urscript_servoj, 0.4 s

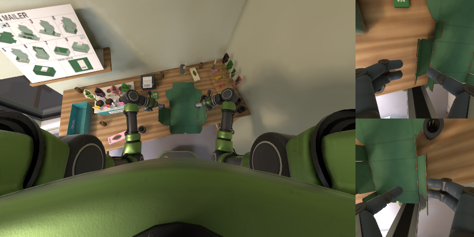R joints 10 -3 109 50 -103 88, 465 -180 145, 15 14 -98, 4 -99 -14, 44, tips 0 -31 129, 12 30 130, -12 30 130. L joints 5 -5 111 49 -98 93, 459 153 145, 15 -13 -98, 0 -99 14, 43, tips 0 30 129, 12 -30 131, -12 -30 130. Torso joints 710. Base. Head 0 69. Camera 90 0 910, 36 0 -93, 0 -100 0
servoj([0.1707, -0.0562, 1.9079, 0.8751, -1.7895, 1.5428]) # right
rq_move(166) # right
set_thumb([0.000, -0.031, 0.129]) # right
set_index([0.012, 0.030, 0.130]) # right
set_middle([-0.012, 0.030, 0.130]) # right
servoj([0.0945, -0.0879, 1.9410, 0.8561, -1.7106, 1.6172]) # left
rq_move(168) # left
set_thumb([0.000, 0.030, 0.129]) # left
set_index([0.012, -0.030, 0.131]) # left
set_middle([-0.012, -0.030, 0.130]) # left
set_torso([0.710])
set_base([0.000, 0.000, 0.0000])
set_head([-0.0014, 1.1998])

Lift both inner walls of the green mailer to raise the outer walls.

servoj([0.1713, -0.0571, 1.9084, 0.8759, -1.7900, 1.5425]) # right
set_index([0.012, 0.031, 0.130]) # right
set_middle([-0.012, 0.030, 0.131]) # right
servoj([0.0951, -0.0890, 1.9414, 0.8572, -1.7111, 1.6169]) # left
rq_move(77) # left
set_thumb([0.000, 0.060, 0.146]) # left
set_index([0.012, -0.058, 0.147]) # left
set_middle([-0.012, -0.058, 0.146]) # left
set_base([0.000, 0.000, 0.0001])
